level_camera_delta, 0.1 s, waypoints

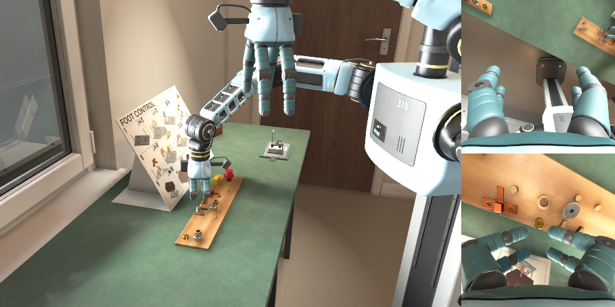R -85 594 1049, -3 100 0, 15 0 -99, 24, tips 19 -20 109, 19 20 109, -19 20 109, -19 -20 109. L 59 165 628, 0 100 0, -16 0 99, 112, tips 19 66 131, 19 -66 131, -19 -66 131, -19 66 131. Base. Camera 617, 1 39 92, 100 -2 0

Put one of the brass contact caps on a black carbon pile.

R499508500500500500496t500501499i500498499m500498499r500502499 L500500500 B500500500
